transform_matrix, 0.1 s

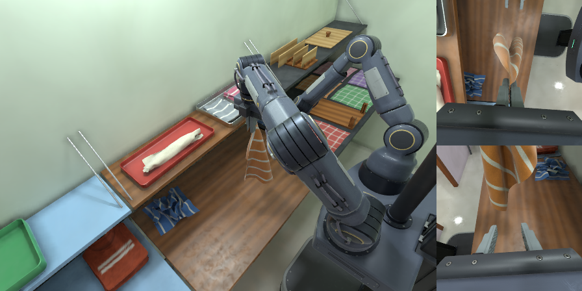R 460 -55 215, -1 77 -64, 100 1 0, 44. L 459 145 468, 0 0 -100, -100 -1 0, 2. Base. Camera 50 659 1013, 55 -48 -69, -72 -69 -10
right matrix: -0.003 1.000 -0.009 0.460 0.638 0.009 0.770 -0.055 0.770 -0.004 -0.638 0.215; gripper: 0.044
left matrix: 0.006 -1.000 0.002 0.459 -1.000 -0.006 -0.002 0.145 0.002 -0.002 -1.000 0.468; gripper: 0.002
base: 0.000 0.000 0.000

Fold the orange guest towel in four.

right matrix: 0.004 1.000 -0.003 0.461 0.616 0.000 0.788 -0.049 0.788 -0.005 -0.616 0.203
left matrix: 0.006 -1.000 0.001 0.459 -1.000 -0.006 -0.002 0.145 0.002 -0.001 -1.000 0.468; gripper: 0.000
